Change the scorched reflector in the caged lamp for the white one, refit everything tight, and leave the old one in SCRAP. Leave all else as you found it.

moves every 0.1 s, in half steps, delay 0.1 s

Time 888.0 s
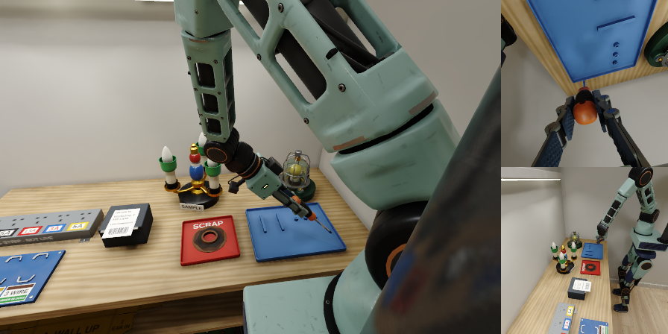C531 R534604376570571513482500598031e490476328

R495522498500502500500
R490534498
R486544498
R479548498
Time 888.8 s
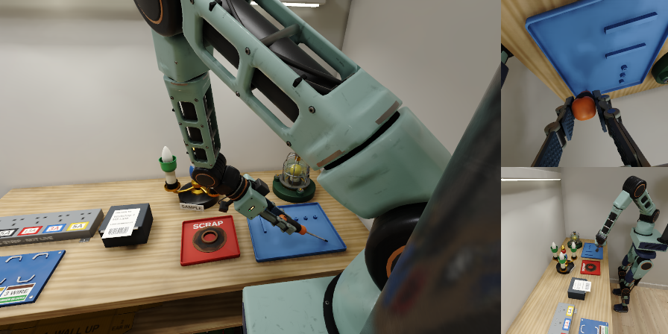C531 R527621375571569512483500599032e479491333

R481552498
R484552499
R486550498
R490542498
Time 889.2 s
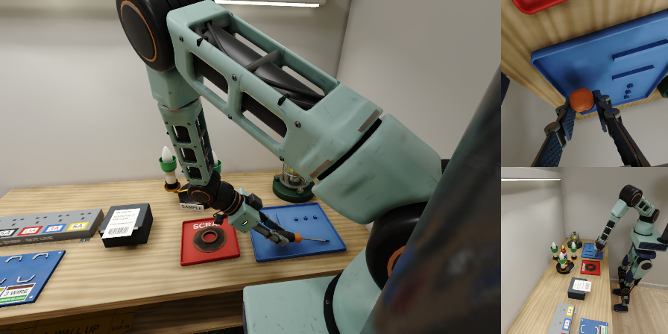C531 R523633374571570512483500599032e475501335

R493530499500500504518
R496516500
R498506501499500503500
hold
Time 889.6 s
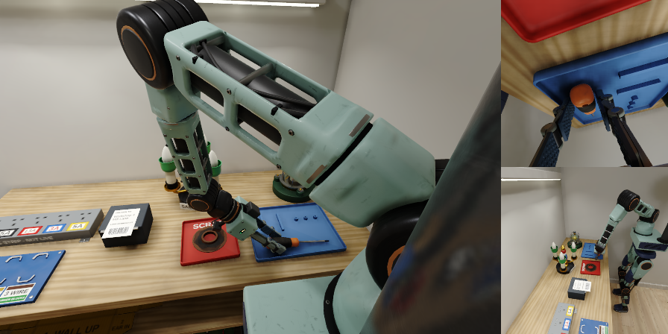C531 R522637374570571512483500599045e474504336

hold
hold
R497488499
R491474500
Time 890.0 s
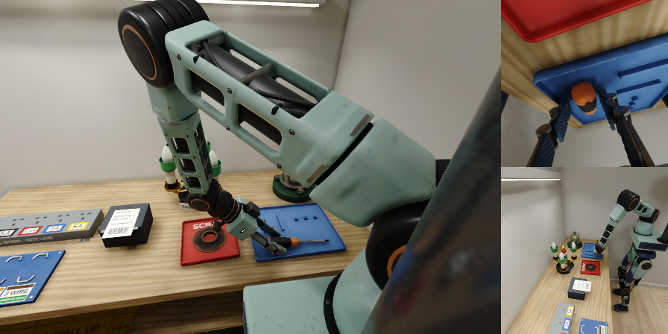C531 R522636374570571512483500599050e474503336

R484454499
R483438501501504502540
R495436518505514506540
R515444537509522509540
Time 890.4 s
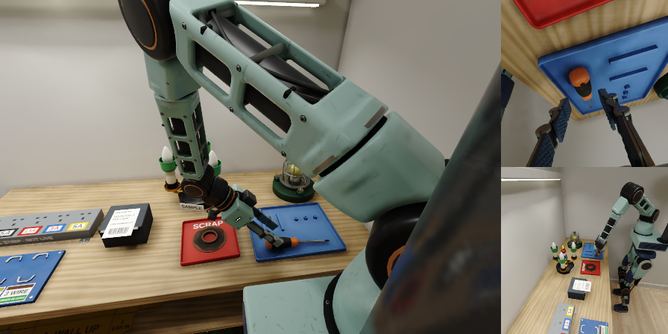C531 R519626374569572511485498599055e477496334

R536448556511532515540
R548450566513540518540
R553448573514544520540
R553448573514542520534
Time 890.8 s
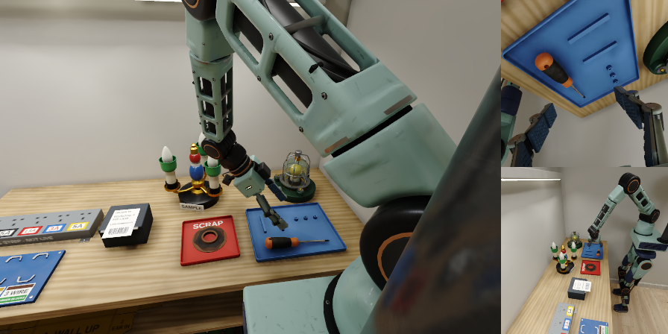C531 R528613389560580499517489598114e495483342

R552448575516542521500
R553450573516544521500
R553450573514542520500
R552448575514542520500
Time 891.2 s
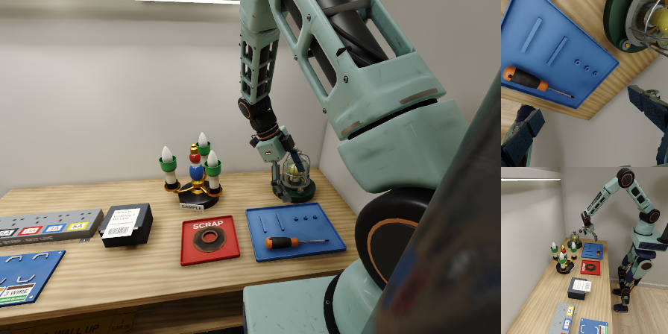C531 R539601405544589491549484585134e512477348

R551448578516544521500
R549452579516544521500
R539464586517546523500
R523480593518550525500
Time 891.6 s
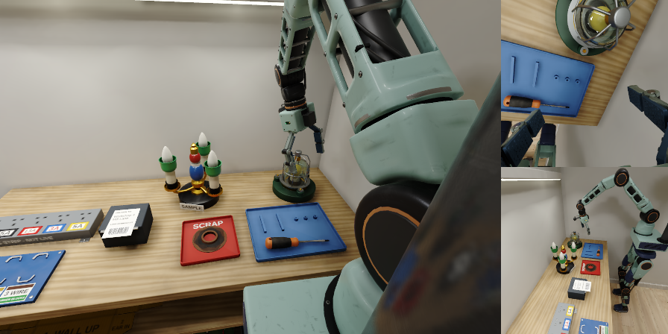C531 R549591423525596490578486561134e527479355

R503500598517550523500
R489516597519548522500
R481524583515540519500
R482522567514532516500
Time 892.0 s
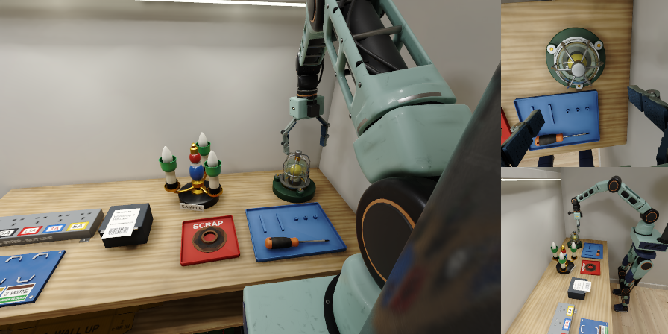C531 R549592441508600495595494532134e534487363

R486516546509520511500
R490508526507512506500
R494504511
R498502505503502501500
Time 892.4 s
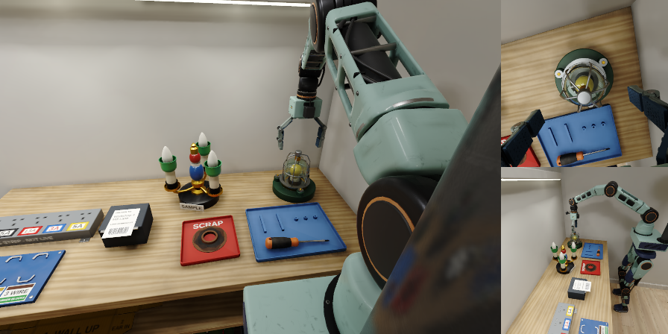C531 R546595450500600500598500518134e537495368

hold
hold
hold
R500514500
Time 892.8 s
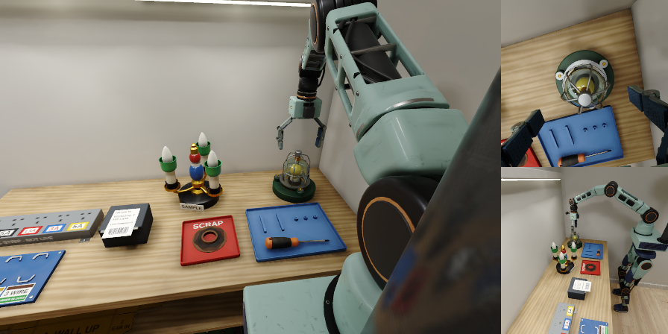C531 R546595450500600501599500517134e537496368

R501528502
R501548502
R501560502500498500500
R500566500e495536518
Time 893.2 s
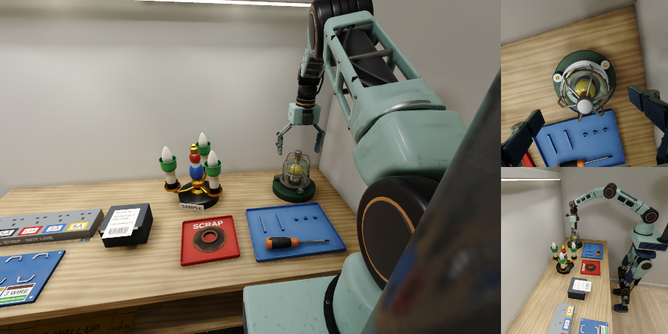C531 R546603451500600500598500517134e537498369

R501566502
R498564501500500500500
R500560500
R500550500
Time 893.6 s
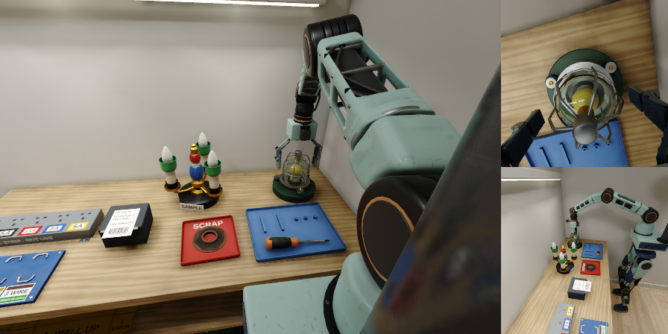C531 R546617451500600500598500518134e537507372

R500538500
R500528500
R500522500
R500512500
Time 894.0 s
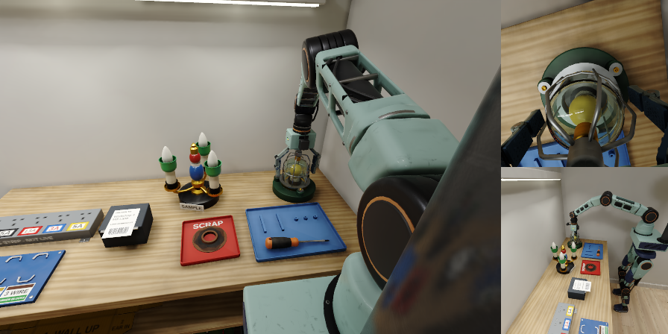C531 R546625451500600500598500518134e537512374

hold
hold
R500500500500500500460
R500500500500500500460
R500500500500500500460
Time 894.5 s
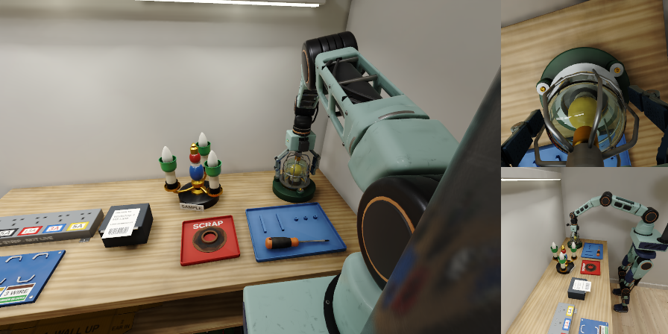C531 R546626451500600500598500518134e537513375

R500500500500500500460
R500500500500500500460
R498500501500500500490
R498500501500500500490
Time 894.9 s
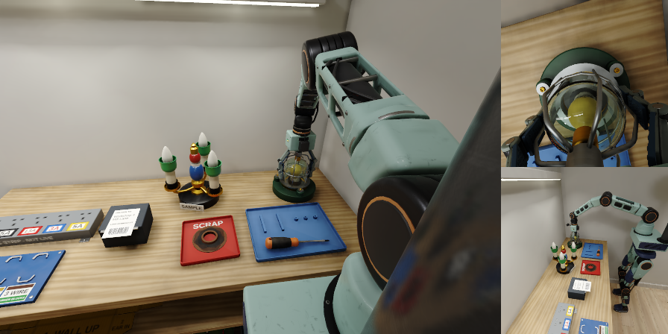C531 R546626451500600500598500518109e537513375

R498500501500500500490
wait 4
R507500501
R514500502
R522500505501500497500
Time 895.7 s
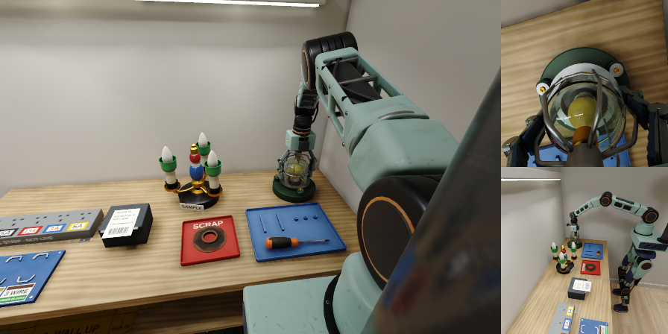C531 R546626451500600500598500518109e537513375

R531500506
R539500509
R549500511502500495500
R559500513
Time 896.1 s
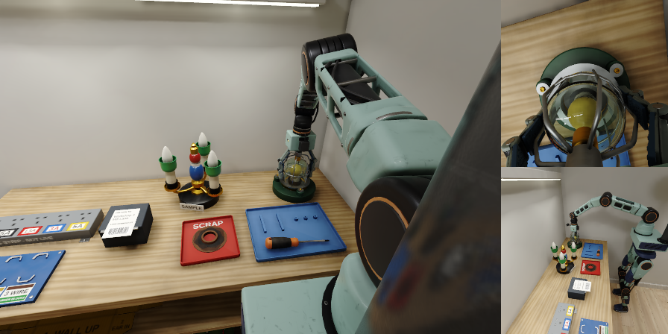C531 R546626451500600500598501518109e538514375

R569500512
R576500514503502492500
R569500511
R563500509
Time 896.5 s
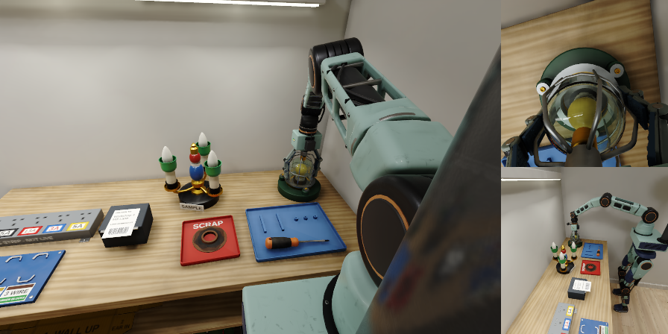C531 R553626453499600500598501518109e542516375

R565500508
R568500509
R566500510
R561500508
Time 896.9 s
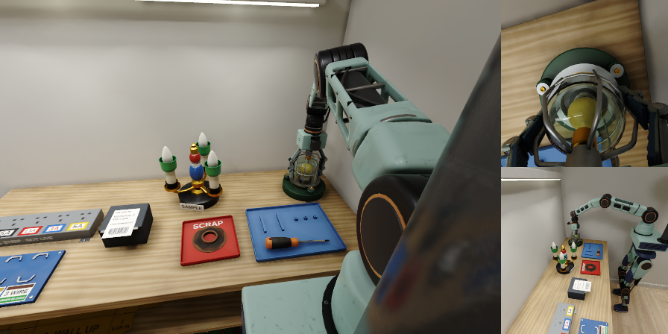C531 R558626454499600500598501518109e545518376

R555500506
hold
hold
R531500501501500493500
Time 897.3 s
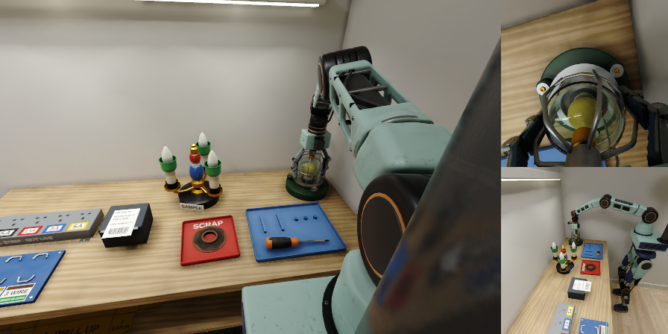C531 R560626454499600500598501518109e546519376

R522500501500500496500
R517500499
R512500497499500498500
R512500497
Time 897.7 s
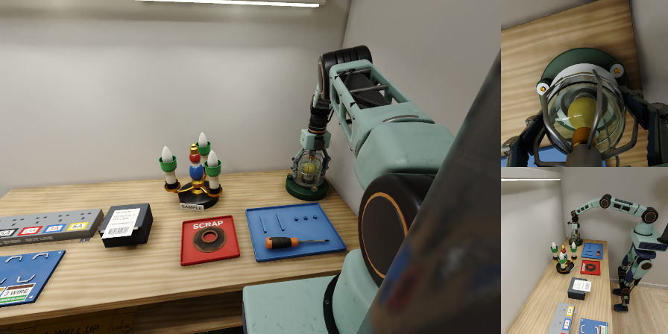C531 R560626454499600500598501518109e546518376

hold
hold
R500500500500500500500
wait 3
R500500500500500500525
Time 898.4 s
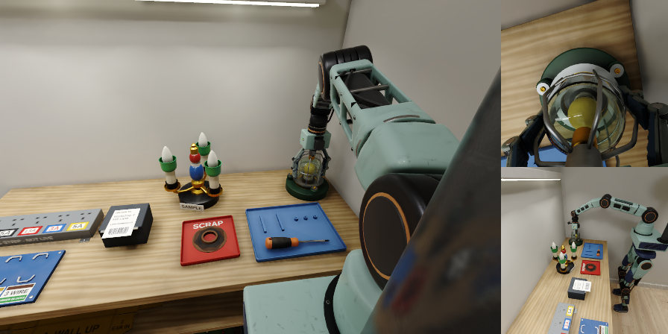C531 R560626454499600500598501518109e546518376

hold
hold
hold
hold
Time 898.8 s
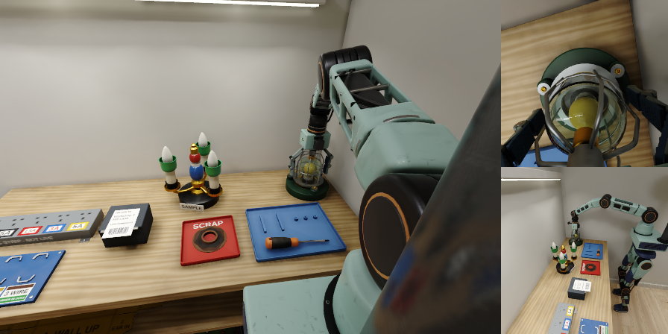C531 R560626454499600500598501518134e546518376

hold
R502496499
R502486499
R502472499
R498456501
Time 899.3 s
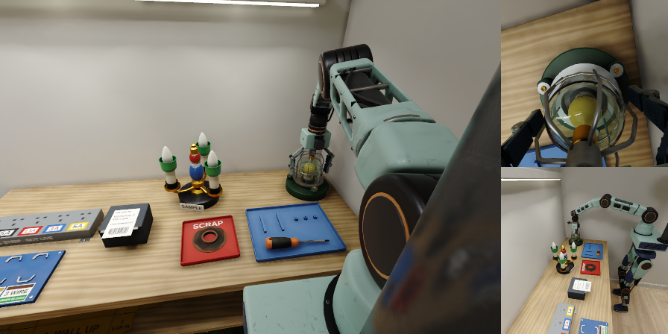C531 R560625454499600500598501518134e546517376

R496442502
R497426499
R499414498
R500410500
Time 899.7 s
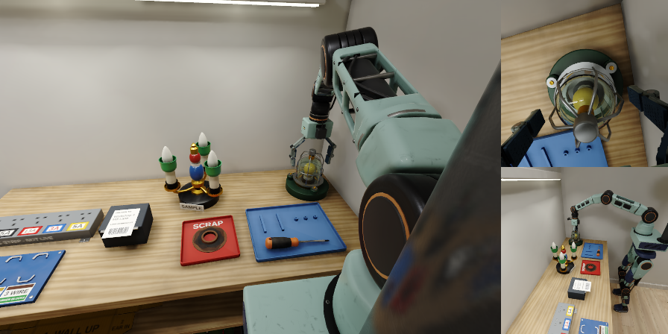C531 R560610454499600501598500518134e545507373

R499412498499500498504
R498418490
R495430469
R491450441
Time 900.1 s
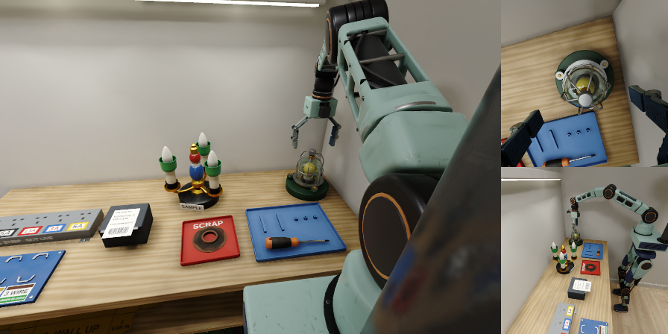C531 R560594453500600501598500518138e545499370

R486464416
R483470400
R483472396
R484476402
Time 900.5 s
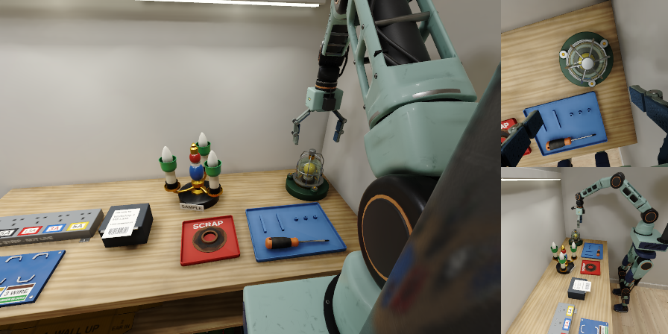C531 R557584437500600501598500518138e541479357

R488482420
R491488447
R496494471
R499498487
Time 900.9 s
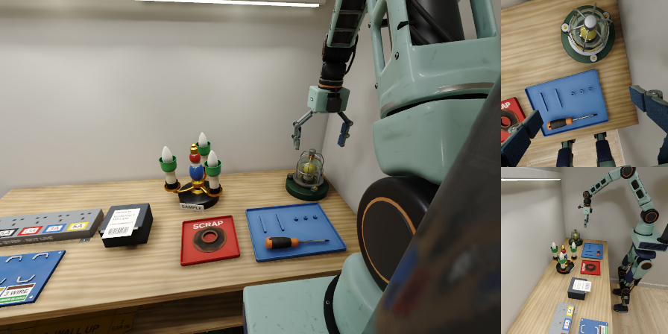C531 R554580419500600501598500518138e539465343

hold
hold
R500500500
hold
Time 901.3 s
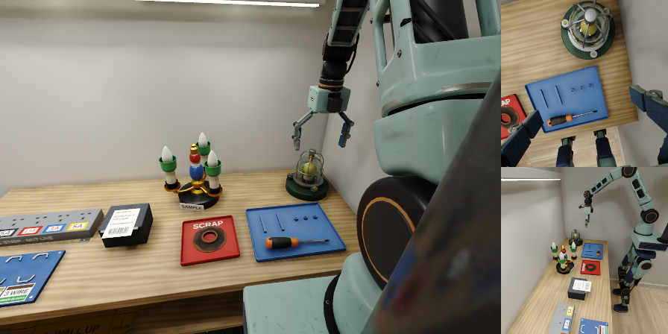C531 R554580417500600500598500518138e539465342

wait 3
R501500502
hold
hold
R502500499
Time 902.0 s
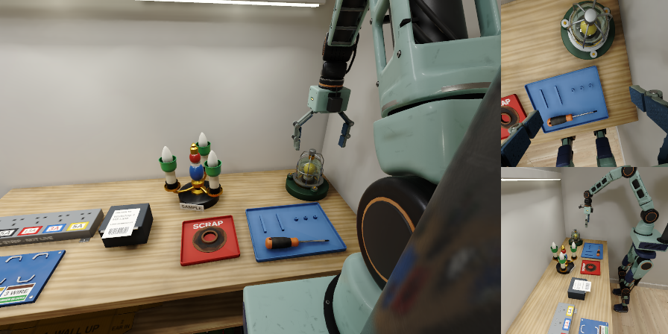C531 R554580418500600500598500518138e539465343

hold
hold
hold
hold
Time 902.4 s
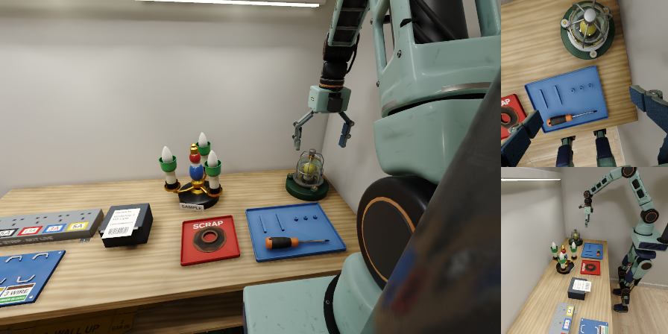C531 R554580418500600500598500518138e539465343

hold
hold
hold
hold
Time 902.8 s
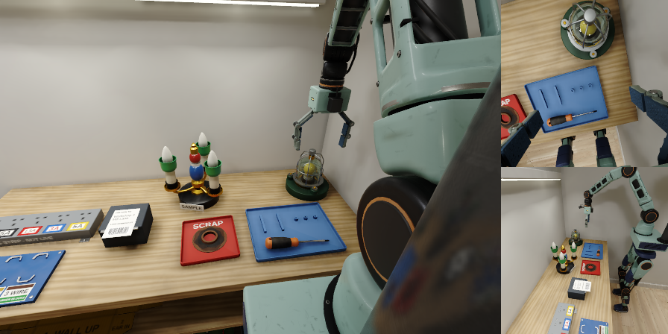C531 R554580418500600500598500518138e539465343

done
